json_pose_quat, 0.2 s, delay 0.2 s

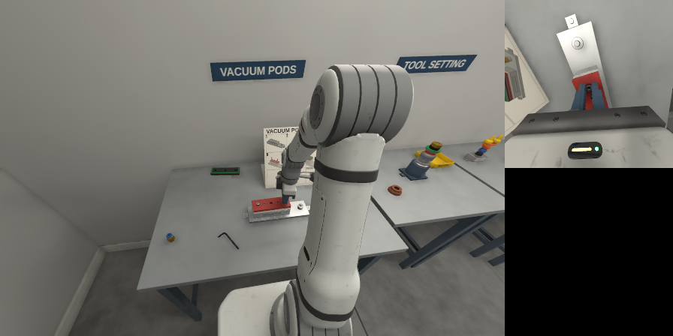R 454 -67 90, 0 1 -100, -98 22 0, 11. Base. Camera 6 138 691, 74 -11 -67, -15 -99 0
{"arm": {"position": [0.454, -0.067, 0.090], "rotation": [0.002, -0.626, 0.780, 0.002], "gripper": 0.011}, "base": [0.000, 0.000, 0.000]}

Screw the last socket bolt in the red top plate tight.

{"arm": {"position": [0.454, -0.067, 0.089], "rotation": [0.002, -0.625, 0.781, 0.002], "gripper": 0.024}}
